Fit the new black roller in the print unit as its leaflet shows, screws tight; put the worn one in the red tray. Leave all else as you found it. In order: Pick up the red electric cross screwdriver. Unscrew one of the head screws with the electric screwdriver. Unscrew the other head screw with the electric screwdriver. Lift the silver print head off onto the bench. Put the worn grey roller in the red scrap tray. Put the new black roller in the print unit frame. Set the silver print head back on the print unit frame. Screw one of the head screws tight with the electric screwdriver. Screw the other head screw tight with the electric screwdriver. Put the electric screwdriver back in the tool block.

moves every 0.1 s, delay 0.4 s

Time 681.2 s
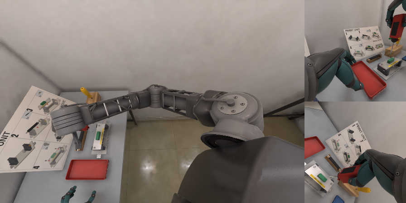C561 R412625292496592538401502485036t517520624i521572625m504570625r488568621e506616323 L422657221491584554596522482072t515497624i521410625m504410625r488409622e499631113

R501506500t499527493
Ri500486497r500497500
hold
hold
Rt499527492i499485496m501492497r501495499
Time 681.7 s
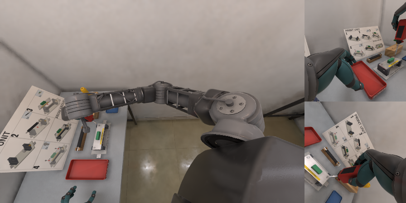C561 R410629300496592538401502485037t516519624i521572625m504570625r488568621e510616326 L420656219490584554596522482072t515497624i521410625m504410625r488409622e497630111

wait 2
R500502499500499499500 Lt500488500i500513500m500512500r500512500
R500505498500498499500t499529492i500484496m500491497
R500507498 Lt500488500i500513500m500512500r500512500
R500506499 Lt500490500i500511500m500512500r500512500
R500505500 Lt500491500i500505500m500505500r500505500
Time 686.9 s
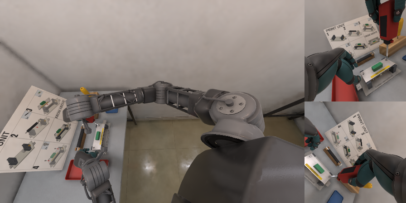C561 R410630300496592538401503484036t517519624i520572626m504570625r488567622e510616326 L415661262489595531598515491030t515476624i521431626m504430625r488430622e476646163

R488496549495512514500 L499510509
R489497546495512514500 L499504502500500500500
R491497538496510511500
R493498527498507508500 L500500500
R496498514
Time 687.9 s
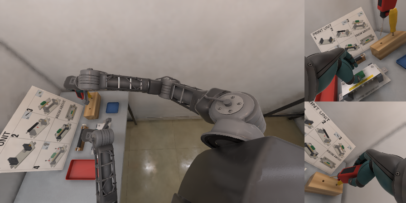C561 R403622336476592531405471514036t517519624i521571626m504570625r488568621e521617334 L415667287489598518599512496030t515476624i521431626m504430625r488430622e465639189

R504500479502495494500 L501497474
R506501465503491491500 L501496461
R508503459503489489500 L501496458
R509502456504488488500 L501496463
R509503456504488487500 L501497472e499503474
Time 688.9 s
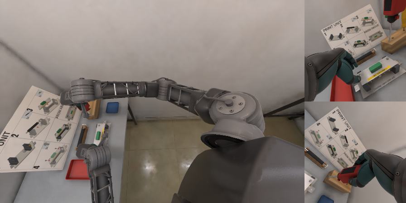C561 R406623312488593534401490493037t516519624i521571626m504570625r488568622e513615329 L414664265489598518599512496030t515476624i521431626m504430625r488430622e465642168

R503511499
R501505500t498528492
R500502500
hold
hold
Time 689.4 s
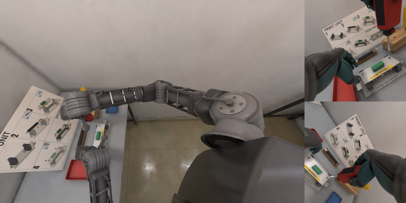C561 R412629303496593537402502482037t516519624i521571626m504570625r488568622e512617328 L416665266489598518599512496030t515476624i521431626m504430625r488430622e466643169

hold
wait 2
R500503499501502500500
R499507499501504501500
R499508498501503501500
R499506499
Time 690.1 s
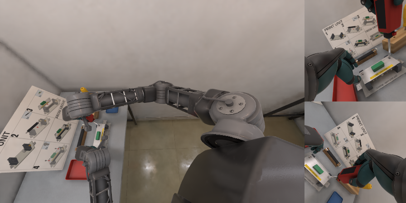C561 R412631303495593536402502482037t514519624i521571626m504570625r488569622e513617328 L416665266489598518599512496030t515476624i521431626m504430625r488430622e466643169

R500503500
Rt501528492
hold
hold
hold
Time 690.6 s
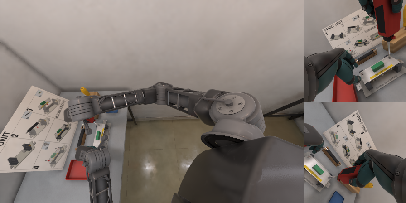C561 R409633300496593538401501486037t514519624i521571625m504570625r488569622e511617325 L413664263489598518599512496030t515476624i521431626m504430625r488430622e464642167

R500503500
R500505500
R501507500
R501508500
hold
R502507500t503530492
Rt504531491m500491497
Ri500485496
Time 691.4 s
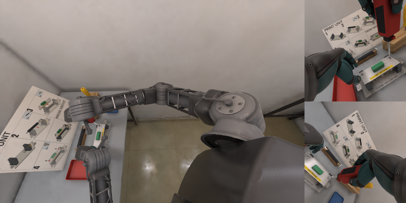C561 R412634302495592538401501486037t514519624i521571625m504570625r487569622e514619327 L415665266489598518599512496030t515476624i521431626m504430625r488430622e466643169

hold
hold
hold
hold
hold
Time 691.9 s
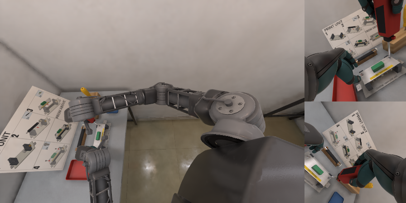C561 R412635302495592538401501486036t513519624i521571625m504570625r487569622e514619327 L415665266489598518599512496030t515476624i521431626m504430625r488430622e466643169

hold
hold
hold
hold
Rt505531491
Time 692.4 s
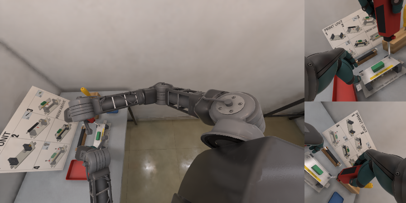C561 R412634302495592538401501486036t513519624i521571625m504570624r487569622e514619327 L415665266489598518599512496030t515476624i521431626m504430625r488430622e466643169

hold
hold
hold
hold
hold
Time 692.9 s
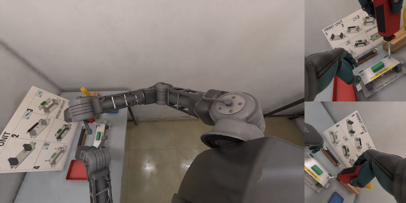C561 R411634302495592538401500486036t514519624i521571625m504570624r487569622e514619327 L415665266489598518599512496030t515476624i521431626m504430625r488430622e466643169

R502509499
Rt506531491e503500502
hold
R503509501
hold
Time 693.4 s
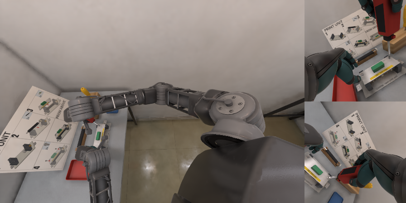C561 R411634302495592538401500486036t514519624i521571625m504570624r487569622e514619327 L415665266489598518599512496030t515476624i521431626m504430625r488430622e466643169

hold
R502508500
hold
hold
hold
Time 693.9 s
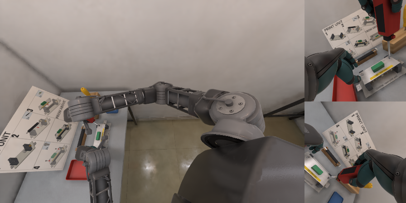C561 R412634302495592538401501486036t515519624i521571625m504570624r487569621e513618327 L415665266489598518599512496030t515476624i521431626m504430625r488430622e466643169

hold
hold
hold
hold
R502507500
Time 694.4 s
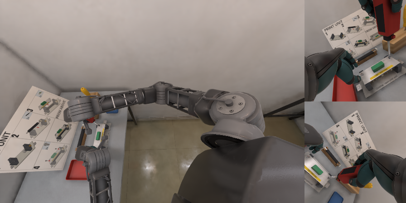C561 R412634302495592538401501486036t515519624i521571625m504570624r487569621e513618327 L415665266489598518599512496030t515476624i521431626m504430625r488430622e466643169

R502502500
R502497499
R501492500
R499488500
R499489500
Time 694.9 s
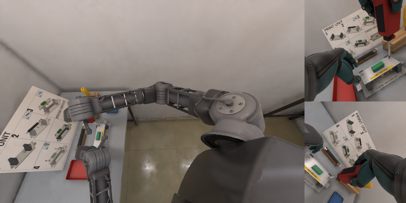C561 R412634302496592538401501486036t515519624i521571625m504570624r488569621e513618327 L415665266489598518599512496030t515476624i521431626m504430625r488430622e466643169

Rt500531491i499483496
R500499500
hold
hold
Rt499529492i500483496
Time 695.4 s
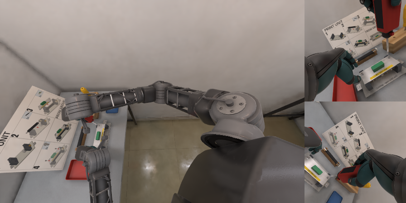C561 R412630302496593538401501486036t518520624i521572625m504570624r488567621e512617328 L416665266489598518599512496030t515476624i521431626m504430625r488430622e466643169

R500497500 L500500502
R499489503500501501500t498528492i500484496m500492498 L500500513
R497481509499502503500 L499499527
R493482525498505506500 L498498542
R490489539497509510500 L498499548
R489495547496511512500t498527492i500485496 L499504539
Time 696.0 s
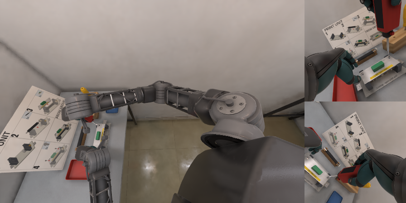C561 R412630302496593538401501486036t518520624i521572626m504570625r488568621e512617328 L416665266489598518599512496030t515476624i521431626m504430625r488430622e466643169

R490496546496511513500t498527493 L500509524
R490496544496510512500t498526493i500486497 L499509510
R490496541496509511500
R491496534497508509500t500527493
R494497524498506507500
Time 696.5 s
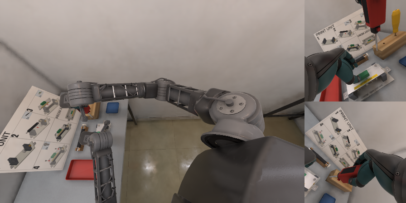C561 R408624316488593534401488497037t516520624i521572625m504570625r488568622e515616331 L415665285489598518599512496030t515476624i521431626m504430625r488430622e466639187

R497498512
R499499504500501502500
R500499500
Rt500526493i499487497m501493498
hold
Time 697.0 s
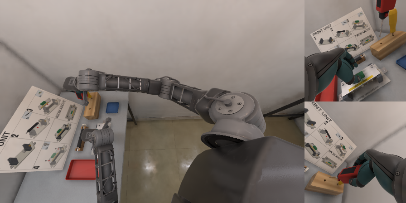C561 R403622335477592531405472513037t515519624i521571626m504570625r488569622e520617333 L415667287489598518599512496030t515476624i521431626m504430625r488430622e466639189

hold
L500507500e498500498
Rt500528492m500492497 L500514499
L500517499
L500515500
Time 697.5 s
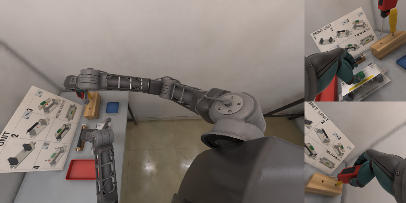C561 R401621333475592531406470514037t515519624i521571626m504570625r488569622e519616331 L413666285489598518599512496030t515476624i521431626m504430625r488430622e464638187

L500510501
hold
hold
hold
Lt500489500i500511500m500511500r500511500
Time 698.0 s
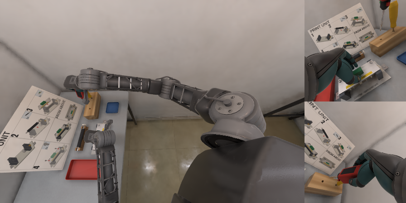C561 R401621333476592531406470514037t515519624i521571626m504570625r488569622e519616331 L412673284489598518599512496030t515476624i521431626m504430625r488430622e464638186

Lt501492498i500505499m500502499r500506500
Lt500496500i500504500m500504500
Lt500497500i500504500m500505500r500504500
Lt500499501i500499500m500504500
Lt500497500m500505500
L500500500t501494498i500506498m500502499r500505500
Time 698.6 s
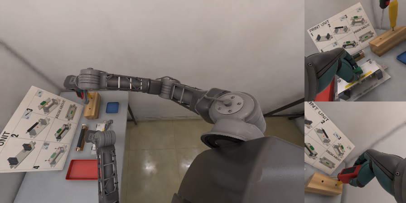C561 R403622336476592531406470514037t515519624i521571626m504570625r488569622e521617334 L415674287489598518599512496017t515468624i521437625m504436625r488437622e467639188

Lt502483494i499513497m500505498
Lt503474489i499518494m500508496r500505498
Lt503474489r501506498
L500497500t502475490
L500492500t502477491i500515495r501505498
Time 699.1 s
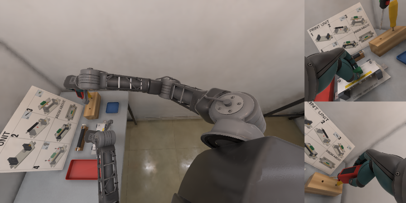C561 R401621333476592531406470514037t515519624i521571626m504570625r488569622e519616331 L413673285489598518599512496013t515467624i521439625m504440625r487442622e465638186

L500490500t502478492i500514496m501506498
Lt501480493i499512496m501505498
L499497501t501482494i499511496m501503499r500503499
Lt500485495i499509497r500502499
Lt500487495i500508497m500502499
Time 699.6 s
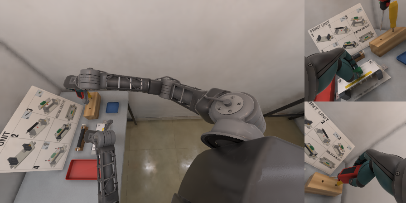C561 R403622336476592531406470514037t515519624i521571626m504570625r488569622e521617334 L415673287489598518599512496010t516466624i521440625m504441625r488443622e466639188

Lt500488496i499507497
Lm500501499r500501500
Lt500485495i499508497m500502499
Lt500483494i500510497m500503499r500502499
Lt501481493i500511496r500503499
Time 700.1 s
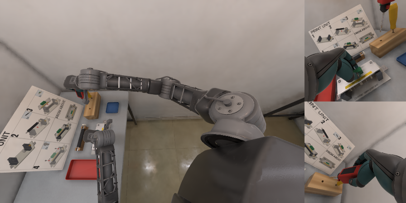C561 R401621333476592531406470514037t515519624i521571626m504570625r488569622e519616331 L413670285489598518599512496011t516467624i521440625m504441625r487444622e464638186

Lt501480493i500512496m500504498
L504496499500500499500r501503499
L511491498501500498500
L522489495502501497500t500481494
L536494492502502495500e511508489
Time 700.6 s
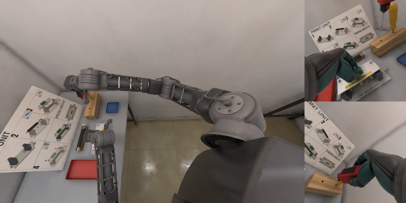C561 R401621333476592531406470514037t515519624i521571626m504570625r488569622e519616331 L413670285489598518599512496011t515467624i521440625m504441625r487443622e464638186

L542503491501502493500t500483494i499511496m500504499
L540515492500501493500i499510497m500503499
L529524495500501495500t500484495
L515529497t500485495i499509497
L503528499t500486496
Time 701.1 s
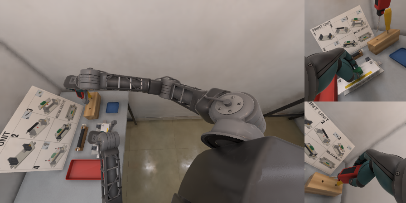C561 R403622336476592531406470514037t515519624i521571626m504570625r488569622e521617334 L426669285495598520600507494011t515467624i522440625m504441625r488443622e469641186

L499521500t500487496m500502499
L499514501i500508497
L500511501t500488496r500502499
L500508500
Rt501528492r500497499
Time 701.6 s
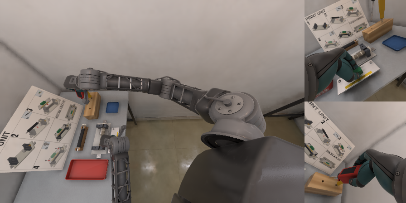C561 R401621333476592531406470514037t515519624i521571626m504570625r488569622e519616331 L434680280500598520600501493011t515467624i521440625m504441625r488443622e474644179

Lt500486495
Lt500485495i499508497
Lt500484495i499509497
Lt500483495i499510497m500503499
Lt500483494r500503499
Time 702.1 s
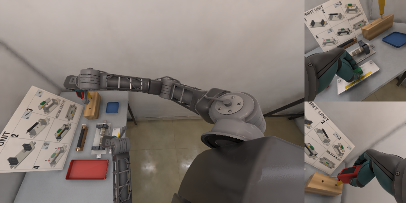C561 R401621333476592531406470514037t515519624i521571626m504570625r487569622e519616331 L434684280500598521600501493011t515468624i521441625m504441625r488443622e475644179

L499499501
Lt500485495
Lt500486496
Lt500487496i500510497m500502499
Li500509497
